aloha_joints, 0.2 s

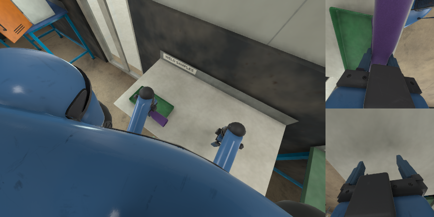R joints 2 -8 111 0 -103 -80, 385 -228 71, 0 0 -100, 98 -21 0, 94. L joints 7 -13 126 1 -113 -107, 340 244 126, 0 -1 -100, -98 19 0, 46. Torso joints 817. Base. Camera 85 28 861, 38 19 -90, 45 -90 0
[0.115, -0.222, 2.196, 0.009, -1.979, -1.876, 0.48, 0.041, -0.138, 1.945, 0.001, -1.804, -1.400, 1.00, 0.817, 0.000, 0.000, 0.000]

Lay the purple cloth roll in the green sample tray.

[0.323, -0.239, 2.205, -0.004, -1.970, -2.089, 0.43, 0.041, -0.138, 1.944, 0.000, -1.803, -1.400, 1.00, 0.817, 0.000, 0.000, 0.000]
